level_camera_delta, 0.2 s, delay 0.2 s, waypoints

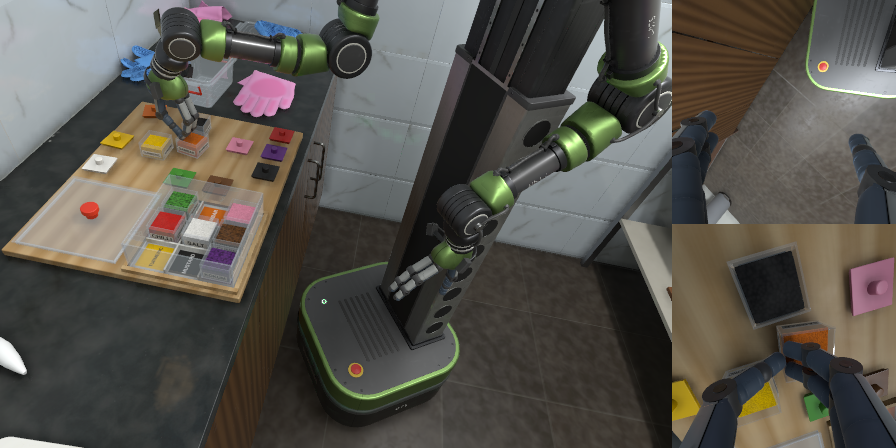R -288 615 868, 15 99 -4, 94 -16 -31, 0, tips 0 -7 145, 12 7 146, -12 7 146. L 278 750 564, -35 93 -15, 85 38 36, 126, tips 0 75 145, 12 -74 147, -12 -74 147. Base. Camera 1537, 9 71 70, 99 -12 0

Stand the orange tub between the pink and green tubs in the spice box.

R523459443500499501500t500515492i500489495m500488495 L500500500 B500500500
